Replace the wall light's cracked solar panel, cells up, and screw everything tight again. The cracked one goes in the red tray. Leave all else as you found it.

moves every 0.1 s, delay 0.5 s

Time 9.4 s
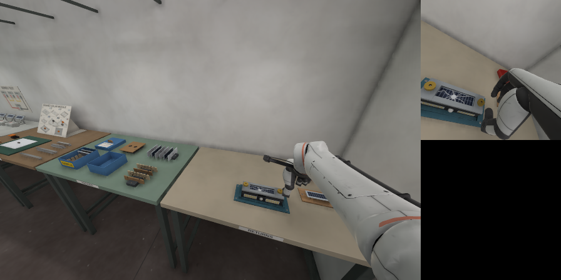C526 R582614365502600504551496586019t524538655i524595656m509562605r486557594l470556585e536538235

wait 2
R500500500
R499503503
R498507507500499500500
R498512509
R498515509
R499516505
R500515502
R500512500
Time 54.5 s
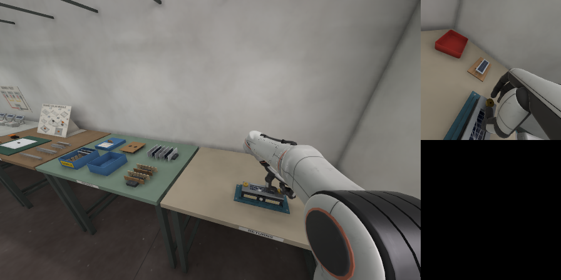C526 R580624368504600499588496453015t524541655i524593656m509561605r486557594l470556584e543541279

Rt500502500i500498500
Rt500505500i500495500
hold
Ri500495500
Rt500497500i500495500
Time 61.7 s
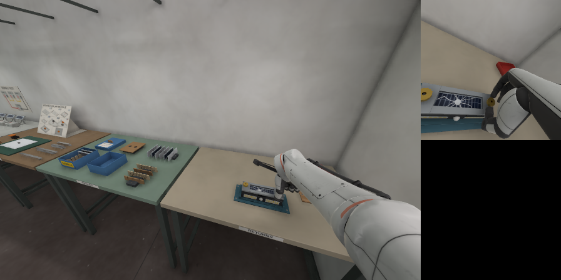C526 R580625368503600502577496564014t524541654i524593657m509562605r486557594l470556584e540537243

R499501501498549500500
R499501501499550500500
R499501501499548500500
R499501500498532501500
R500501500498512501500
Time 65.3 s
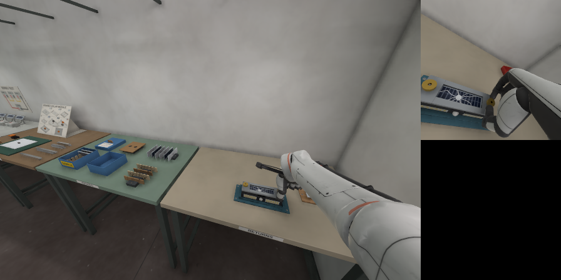C526 R580625369503600503545496589009t525545654i525587657m509564589r486561579l469560572e538537240

R500499500500480501500
R500499499500478501500
R500499500501476501500
R500499500501474501500
R500500500500471501500
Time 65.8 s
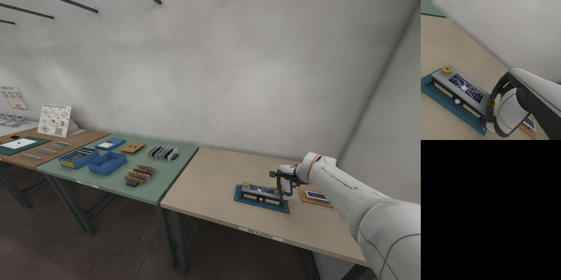C526 R580625369502600504513496599009t525545654i525587657m509564589r486561579l469560572e538537244

R500500500499467501500
R500500500499463501500
R500500499499458501500
R500500499499454501500
R500500500499452501500
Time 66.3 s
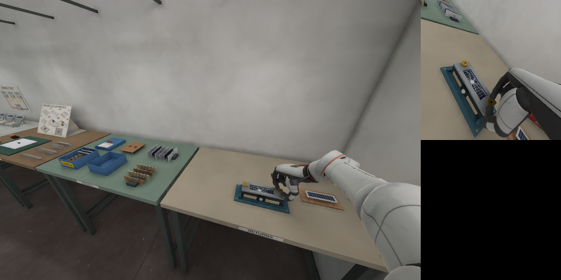C526 R580625369500600505469495595009t525545655i525586657m509564589r486561579l469560572e543536254

R500501500499454501500t500504498i501495497
R500501499498470501500t500501499i500498499
R500500499498491500500t500499500i500501500
R500499498498516500500i500501500
R501499498498537500500t500498500i500502500
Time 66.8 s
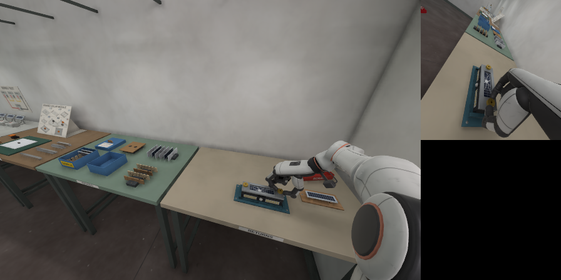C526 R579625370497600504411496546009t525545655i525586657m509564589r486561579l469560572e558541276

R501499498500547500500t501498500i500502500
R501499498501548500500t500496500i499504500
R501499498501546499500t500498500m500500501r500500501l500500501
R501498498502542499500m500499507r500499502l500500504
R500498499502538499500m500499508r500497509l501497507
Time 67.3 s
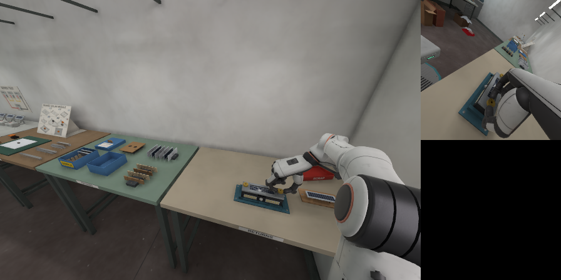C526 R579625369496600501405496530011t524544655i525588657m509564589r486561579l469560572e559542277

R500498499502533498500m500500508r500498506l502495506
R500499499501527498500m499500508r500498509l501497506
R499499498501525499500m499499507r500499507l501499505
R499499498501524499500m500500503
R500499499500522498500m500500503
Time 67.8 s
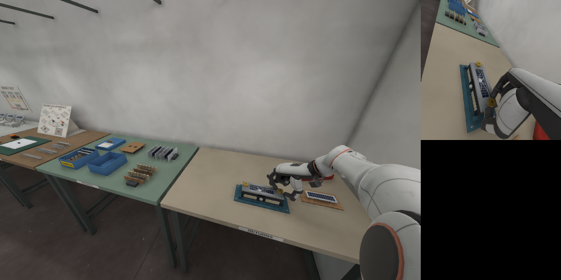C526 R580625369497600503458496591016t525541654i524592657m509563593r486560581l468559575e544536255

R500499500500520498500m500500502l500500501
R500499500501520499500
R500499499501519499500m500499502r500500501
R499499499500519499500
R499499500500519499500m500500501
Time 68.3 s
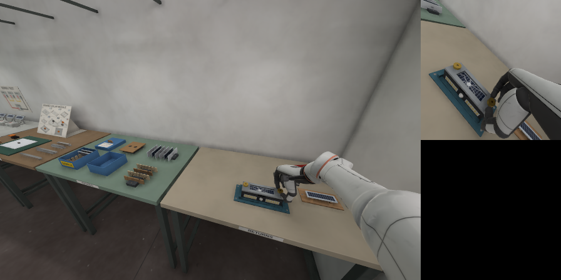C526 R580625369499600504507496600016t525541654i524593657m509563602r486557593l470555584e538537244

R500499500500520499500
R500499500500520499500
R499499500499520499500
R499499500499522499500
R500500500500529499500
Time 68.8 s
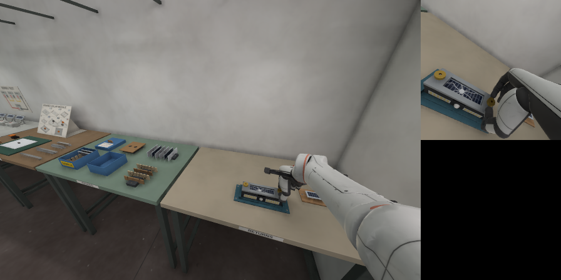C526 R580625369502600504546496589015t525541654i524593657m509561605r486557594l470555584e538537240

R500500500500536499500
R499500501499541499500
R499500501498545500500
R499500500498548500500
R499501500498549500500
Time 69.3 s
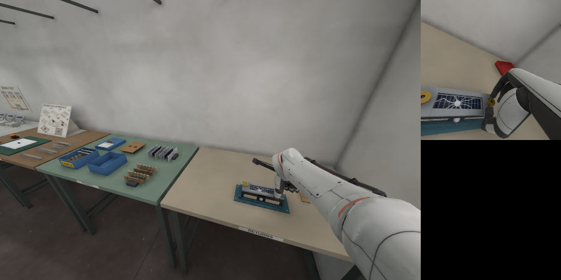C526 R580625368503600503575496566015t525541654i524593657m509562605r486557594l470555584e541537244

R499501501499549500500
R499501500498549500500
R499501500498540500500
R499502501499520501500
R500501499499506501500
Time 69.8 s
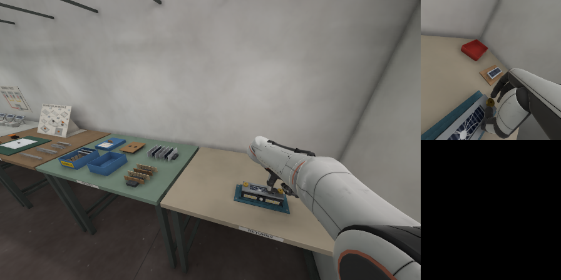C526 R580625368504600500599496489015t525541654i524593657m509562605r486557594l470555584e542538270

hold
hold
Rt500505500i501494499
hold
hold
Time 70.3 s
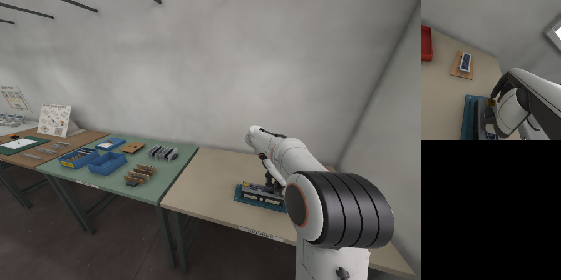C526 R579625368503600497572496431015t525541654i524593657m509562605r486557594l470555584e544544288

Rt500497500i501495500
R501499499t500498500i500499500
Rt500501499i500497499m500500498r500500498l501500498
Rt500505498i500496497m500499495r500500496l501501496
hold
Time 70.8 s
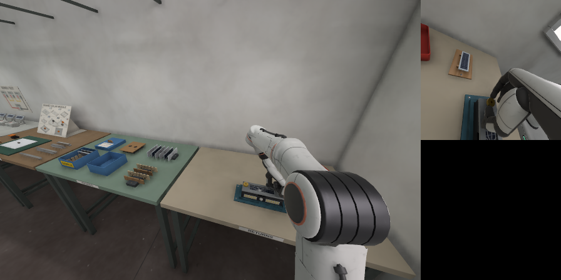C526 R579625368503600497572496431009t525544655i525588656m509562605r486557594l470555584e544545289

R500499499500496500500t500506498i501494498m500500495r500500496l501501496
R500498499500489500500m500500495r500500496l501501497
R501498499500478500500r499500496l501501497
R501498499501464500500m500500496r499501496l500501497
R501498498501454500500m500500496r500501496l500501497
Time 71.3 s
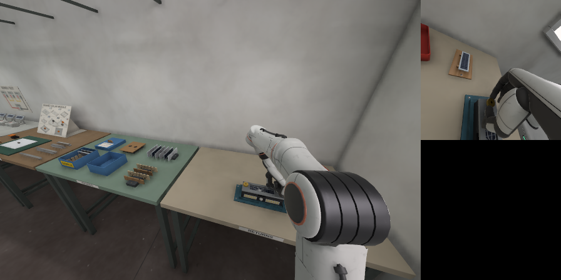C526 R579625368503600497572496431008t524544654i525586656m509561601r486557590l470556581e544545289

R500498498501451500500m500500496r500501496l500501497
R500498499501451500500m500501496r500501496l500501497
R501498499502453500500
R501498499502455500500m500502498r499502498l500501498
R500498499502461500500
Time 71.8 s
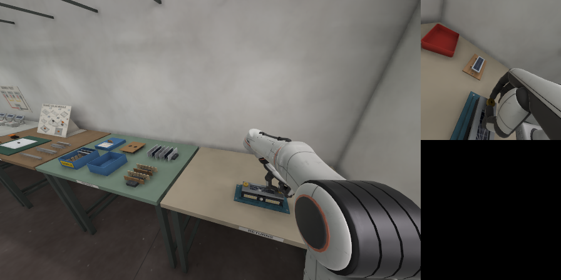C526 R580625368504600498599496485008t525544654i525586656m509561594r486558584l470558576e542539273

R500499499502466500500
R500499499502470501500t501505499m500501499r500502499
R500498499502475501500
R500498499502479500500
R501499499501481500500
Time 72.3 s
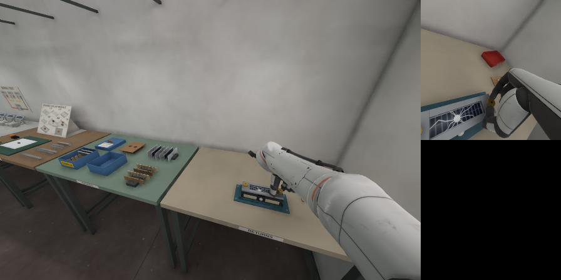C526 R580625369504600501578496562008t524545654i525586656m509563590r486560580l469560572e541536247

R501499499501482500500
R500499499501481501500
R500499499501481501500
R501499500501481501500
R501500499500481500500
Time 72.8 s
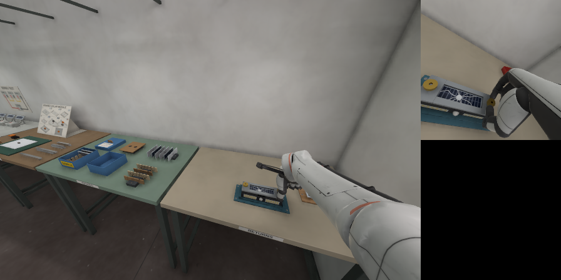C526 R580625369503600503547496588009t524545654i525586657m509564589r486561580l469560572e538537240

R500500499500481501500
R500499500501480501500
R501499500501477501500
R500499500500474501500
R500500500500473501500
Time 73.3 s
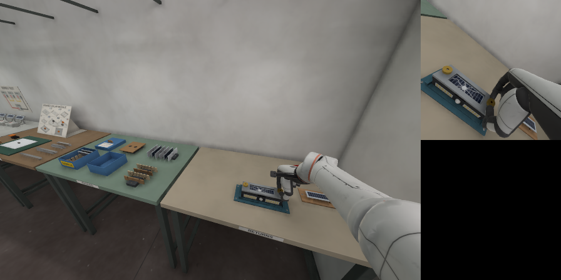C526 R580625369502600504512496599009t524545654i525586657m509564589r486561580l469560572e538537243

R500498500500479501500
R501495499500490501500
R500492499
R500490499500500501500
R500491499
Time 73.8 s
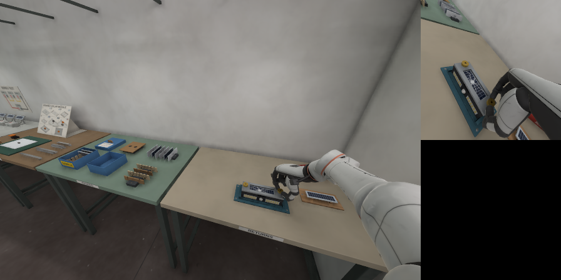C526 R580625369500600504469496595009t524545654i525586657m509564589r486561580l469560572e542536253

hold
hold
hold
hold
hold
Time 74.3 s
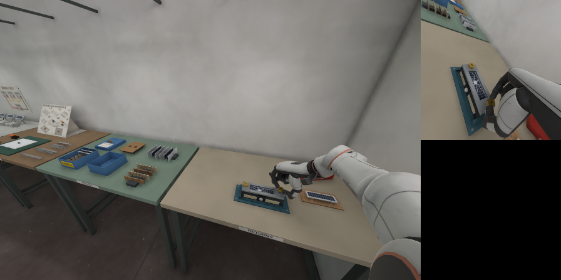C526 R580621369499600505460495592009t524545654i525586656m509564589r486561580l469560572e544536255

R502498507
R504498517500502500500
R507499528500504500500
R510500536500506500500
R512501543500508500500
R512504547501509500500
R511514544502509499500t502505498
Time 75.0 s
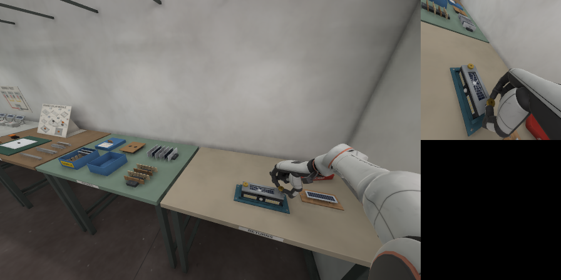C526 R580621372499600504461495592009t524545655i525586656m509564589r486561580l469560572e545537257

R510525537502509499500
R507532525502507499500
R503533512502504499500
R501526504502502499500
R500518500
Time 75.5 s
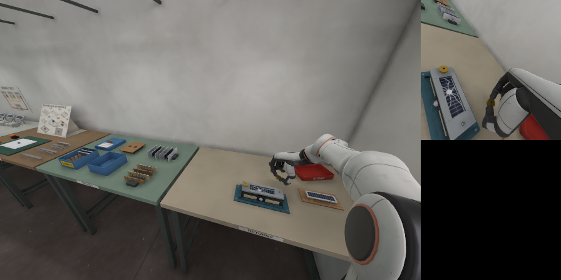C526 R586622393498600503473497596009t524545655i525586656m509564589r486561580l469560572e554540274

R500509499
hold
hold
hold
hold
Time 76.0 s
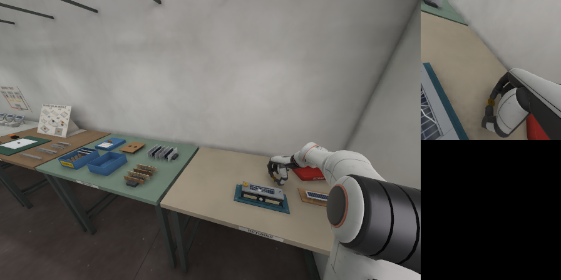C526 R589639403499600504482496598009t525545654i525586656m509564589r486561580l469560572e557543282

R500500499
R500502499
R500503499
R499503499
R499503499
R500503499
R500499499
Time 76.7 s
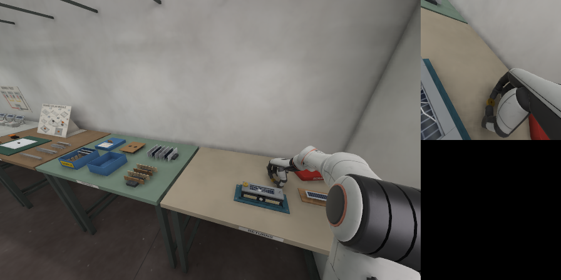C526 R589640403500600505482495598009t525545654i525586656m509564589r486561580l469560572e557543282

hold
hold
hold
hold
hold
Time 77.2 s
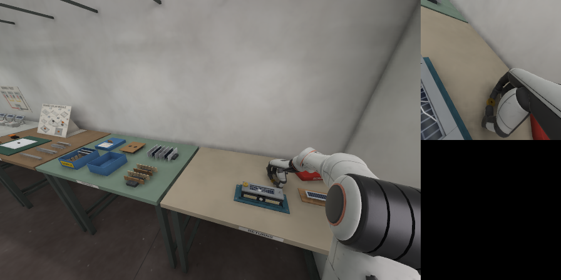C526 R589641403500600505482495598009t525545654i525586656m509564589r486561580l469560572e557543283

Rt500504499i501495498
Rt500502499i500498499
Rt500499500i500501500
hold
Rt501498500i500502500
Rt500498500i499502500
Rt500495500i499505500m500500501r500500501l500500501
Rt499495500i499506500m500499507r500500504l500499502
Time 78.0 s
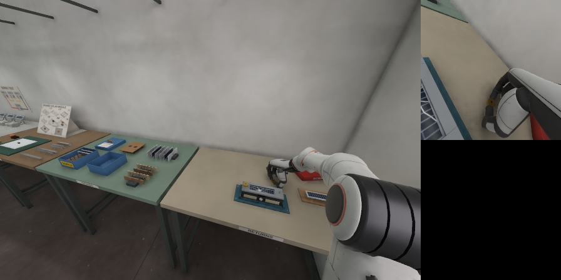C526 R589641403500600505482496598010t525544654i525587657m509564589r486561580l469560572e557543283

Rt499495501m500497511r500497508l501497507
Rm500498511r500498505l501498505
Rm500500508r500497508l501498507
Rt499498500m500500505r500498506l501499506
Rt499499500m500500503r500498505
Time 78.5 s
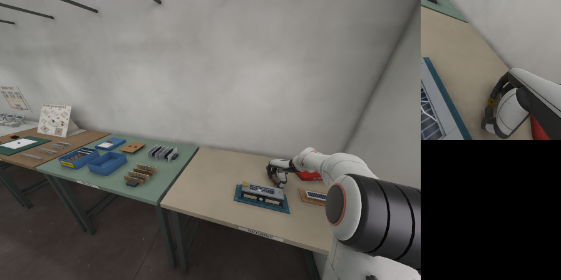C526 R589641403500600505482496598017t525539654i524592657m509564591r486561581l469559573e557543283

Rm500500502r500500503
Rl500500501
hold
hold
R500490499t500502500i500499499
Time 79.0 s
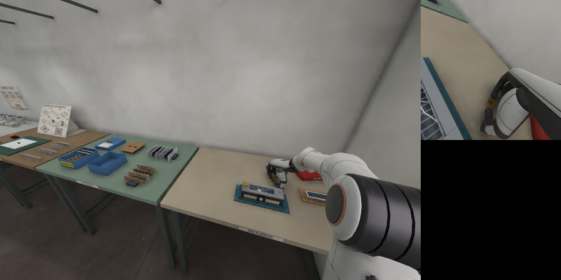C526 R589641403500600504482496598020t524537654i524594657m509561604r486557592l470556583e557543283

R500479498500501500500t500504500i500497499m500500499r500500499l501500499
R497466497500504500500t501506499i501495498m500500495r500500496l501501496
R491459495500508500500t501506498i501494498
R480461490500513500500t500499501i499502501m500500502r500500502l500499502
R470468484500517500500t500497501i499504502m500500503r500500503l500500503
R467478483500518500500m500500503l500500503
R467488483499517500500m500500502r500500501l500500501
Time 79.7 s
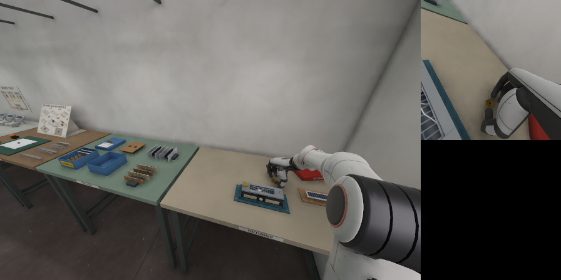C526 R588633403500600504485496599015t524540654i524592656m509562603r486557592l470556583e555542279

R466495483499516500500
R467497483499515499500
R466499482499516499500
R462500481499516500500
R460500479499515500500
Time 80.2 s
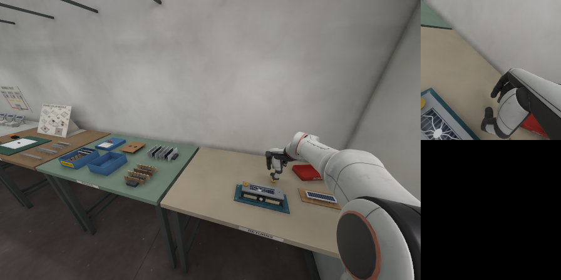C526 R576619396500600505512495599017t524539655i524594657m509562604r486557593l470556584e545537262

R462499480499512500500
R466501482499508500500
R475505487
R484507491
R493505496
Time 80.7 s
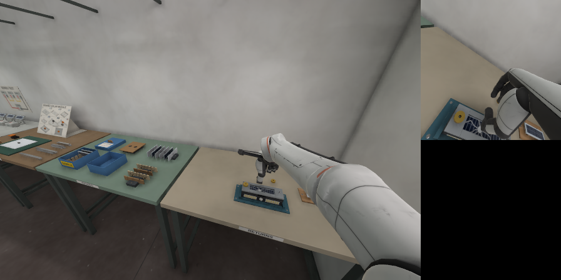C526 R557618386502600505541495591017t524539655i524594657m509561605r486557594l470556585e542536250

hold
hold
hold
hold
R501506501t500502500i500499500
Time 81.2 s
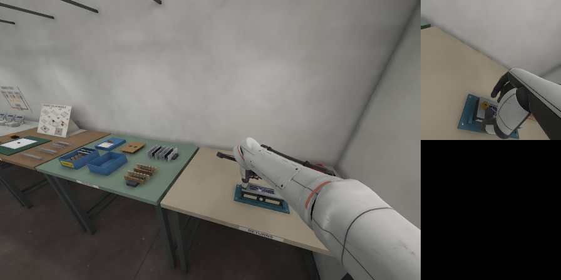C526 R543620379503600505550494586017t524539655i524594657m509561605r486557594l470556585e543536246

R501512502
R501514501
R501509500i500499500
R501505499
hold
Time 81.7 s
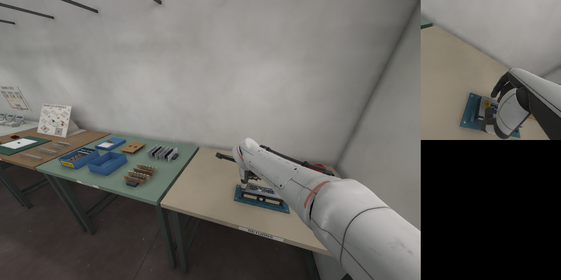C526 R543620380503600504550495586017t524539655i524594657m509561605r486557594l470556585e543536247

hold
hold
hold
Rt500504500i501495500
hold
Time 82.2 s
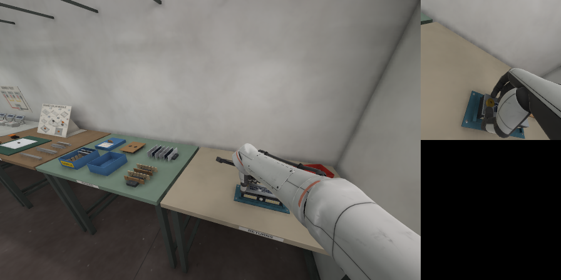C526 R543626380503600504550495586015t524541655i524593657m509561605r486557594l470556585e542536248

Ri501494500
Rt500502500i500494500
Rt500502500i500499500
Rt500499499i500498498
Rt500503498i501494497m500500497r500500497l501500497
Rt501507496i502490495m500499495r500500496
R500499500500496500500t501508496i502490495r500500496l501501496
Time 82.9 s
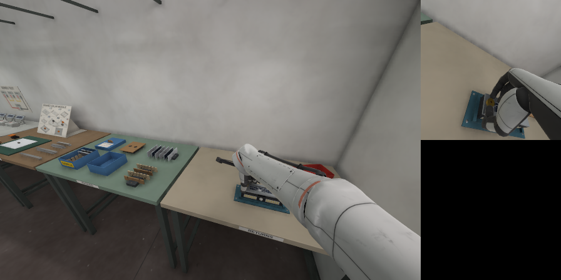C526 R543626380503600504550495586008t524545655i525587657m509561605r486557594l470556585e542536248

R500499500500489500500t501510497i502489496m500500495r500500496l501501496
R500498499500484500500m500500495r500500496
R500499499500482501500r500500496l500501497
R500499500501481501500m500500496r500501496l500501497
R500500499501481501500i502489495m500500496r499501496l500501497
R500500499501481500500
R500500499500481500500m500501496r499501496l500501497
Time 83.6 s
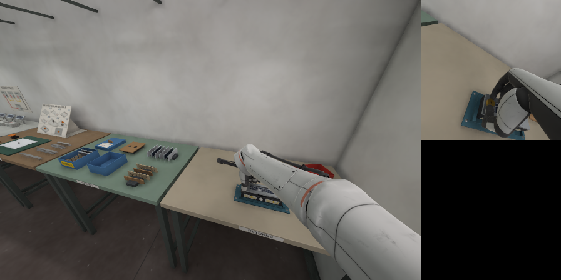C526 R543626380503600503540496591006t525546654i525585656m509561599r486557588l470557580e542536247

R500500499500481501500
R501500499500481501500
R501500499500480501500m500502498r500502499l500501499
R500500499500479501500
R500500499500478501500
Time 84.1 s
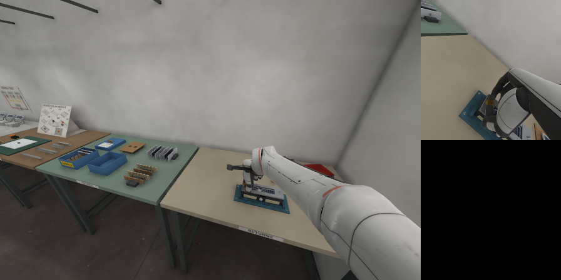C526 R543626380501600504505496600006t524546654i525585657m509561593r486558583l470558575e542537246

R500500500500476501500r500502499
R500500500500472501500
R500500499500469501500
R500500499500466501500
R500500499499464501500
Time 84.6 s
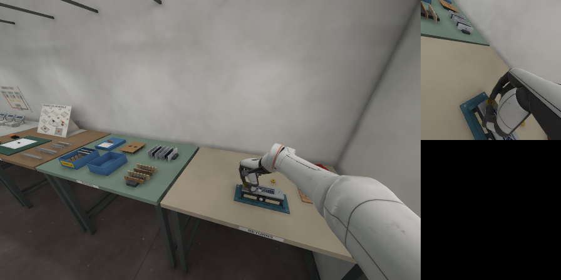C526 R543625381500600504468496595007t524546654i525585657m509564589r486560580l469560573e542536252

R500501499499463501500
R500501499499463501500
R500501499498464501500
R500501499498463500500
R500501498498463500500
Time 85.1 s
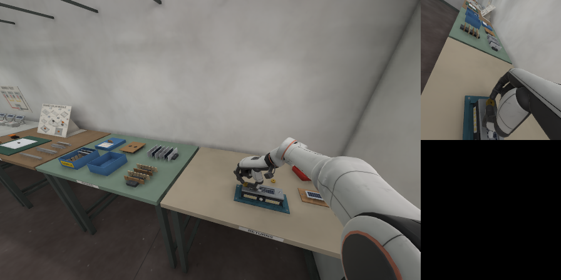C526 R542625381497600504422495562007t524546654i525585657m509564589r486561579l469560573e547538269

R500501498498467500500
R500501499498481500500
hold
R501500498
hold
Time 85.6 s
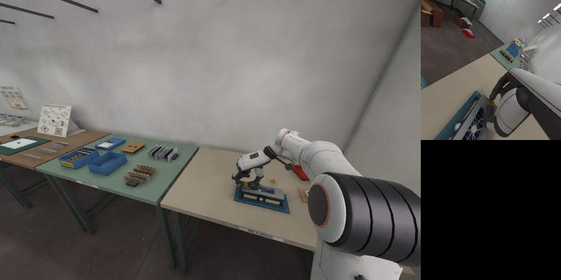C526 R542625381495600502401495490007t524546654i525585657m509564589r486561579l469560573e552546290

Rt501507497i501493497
Rt500502499i500498499
Rt500499500i500501500
R501500499500499500500t500498500i500501500
Ri500502500
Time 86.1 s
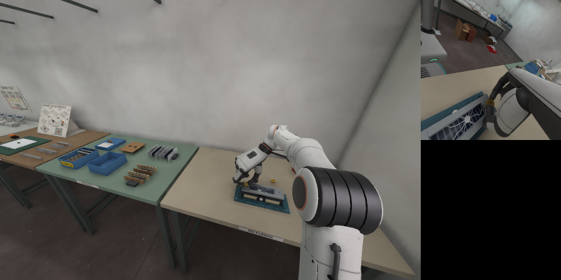C526 R542625381495600500404495474007t524546654i525585657m509564589r486561579l469560573e552549296

Rt501497500i500502500
Rt500495500i499506499m500499503r500499502l500499502
Rt500496500m500499508r500496505l501497504
Rt500499500m500499508r500497509l501497508
Ri500501500m500500509r500499505l501499505
Ri500499500m500500508r500500503l500500505
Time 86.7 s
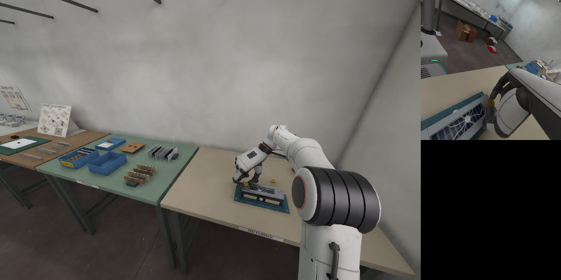C526 R542625381495600499404495473011t524544654i525588657m509564589r486561579l469560573e552549297

Rm499499507r500500503
hold
Rm500500502r500500503l501500502
Rr500500503
R500499499500502500500r500500503l501499502
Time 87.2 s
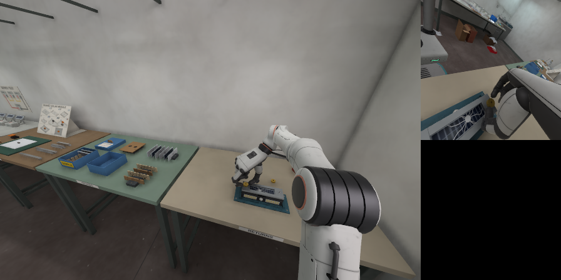C526 R542625381495600499404495473016t524540654i524593656m509562599r486558587l469557580e552549297

R500499499500509500500
R500499499501518500500r500499502
R501499498501531499500
R501498498501542500500
R501498498501547500500
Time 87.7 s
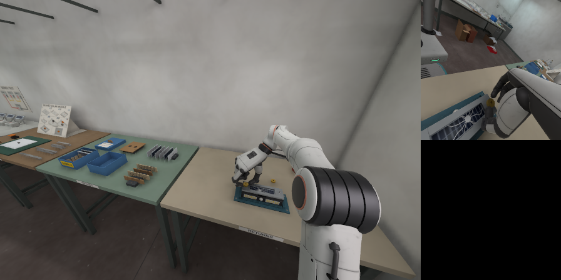C526 R542625381495600499403495474015t524541654i524593656m509562605r486558592l470557583e552549296

R501499498501547500500
R501498498502543500500
R501498498502539499500
R500498498502536499500
R500499498502530499500
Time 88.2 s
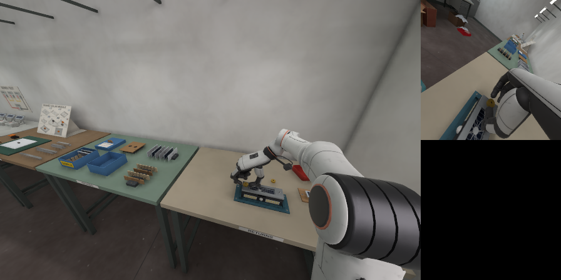C526 R542626381496600500406496535015t524541654i524593656m509562605r486557594l470556584e549541278

R500499498502525499500
R500499499501523499500
R500499499501523499500
R500499499501522499500
R499499499501519499500
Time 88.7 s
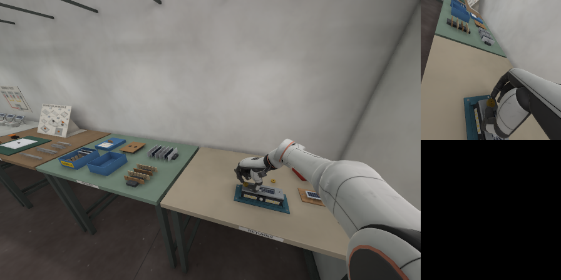C526 R543626381498600503452497588015t524541654i524593656m509562605r486557594l470556584e543536256

R499499499501518499500
R500499499500519499500
R500500499500519499500
R500500499500520499500
R500500499500521499500
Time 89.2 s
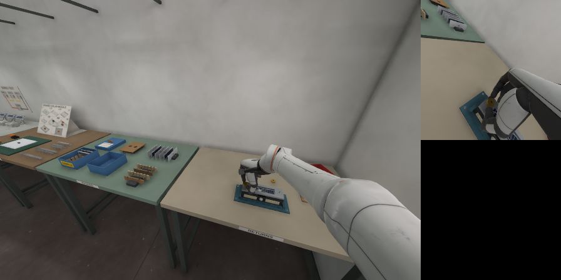C526 R543626380500600504492496600015t524541654i524593656m509562605r486557594l470556584e541536247

R500499500500522499500
R500499499499522499500
R500500499499526499500
R500500499499535499500
R500500500499542499500
